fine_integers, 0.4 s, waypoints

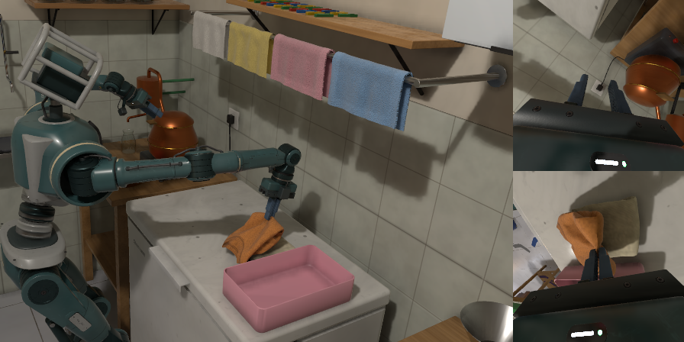R 587 -353 139, -24 0 -97, 97 -2 -24, 5. L 463 299 295, 76 -8 -65, -19 92 -33, 38. Base. Camera -291 -1583 927, 51 77 -39, 85 -52 8
58725,-35296,13897,-21159,-20696,2628,456,46346,29892,29521,-3968,22551,-2895,3838,0,0,0

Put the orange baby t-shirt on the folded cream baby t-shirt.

64212,-35325,6916,-22414,-21918,89,670,46357,29904,29510,-3970,22550,-2898,3838,4,-2,0
